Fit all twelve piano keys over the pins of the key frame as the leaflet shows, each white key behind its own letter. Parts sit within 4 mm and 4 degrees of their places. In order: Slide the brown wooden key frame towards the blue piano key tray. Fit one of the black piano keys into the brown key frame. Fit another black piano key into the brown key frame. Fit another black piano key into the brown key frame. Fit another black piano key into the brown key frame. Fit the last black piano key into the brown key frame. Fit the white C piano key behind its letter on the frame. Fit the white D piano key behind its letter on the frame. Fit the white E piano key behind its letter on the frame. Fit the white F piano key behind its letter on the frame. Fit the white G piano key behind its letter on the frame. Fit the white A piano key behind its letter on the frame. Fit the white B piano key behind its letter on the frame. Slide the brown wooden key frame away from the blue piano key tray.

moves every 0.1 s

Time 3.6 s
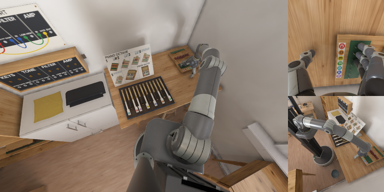C564 R616718431496599510464489593130t500422676i530575678m500575678r470575678e588606340

R501503498
R501504497
R501504497
R501503495
R500503490
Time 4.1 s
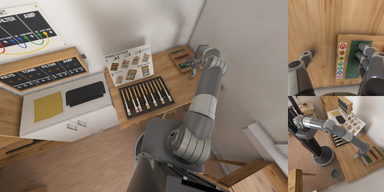C564 R616719430496599511464488592132t500422676i530577678m500577678r470577678e589604340

R500503485
R500502479i500497501m500497501
R500502474i500495501m500492502r500495501
R501502469m500488503r500488503
R504503469i500495501m500490502r500480505
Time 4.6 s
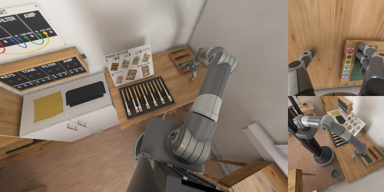C564 R616719420496599511463488592131t500422676i530578678m500576678r470581677e593593336

R503503473r500491502
R500502476i500499500m500498500r500499500
R499502475r500501500
R499502475m500499500
R500501475m500500501r500501500
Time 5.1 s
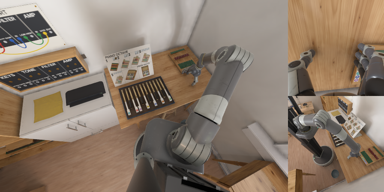C564 R616720406496599511464488592128t500422676i530575678m500574678r470575678e595583331

R500499477i500501500m500501500r500501500
R500500477
R500500476m500501499
R500500476
R500500476m500501500
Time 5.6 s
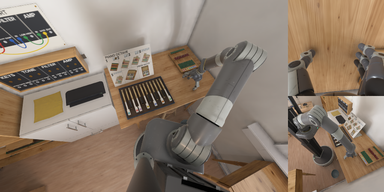C564 R616720393496599511464489592129t500422676i530576678m500575678r470575678e598575326

R500500477
R500500477
R500500477
R500500476
R500500477
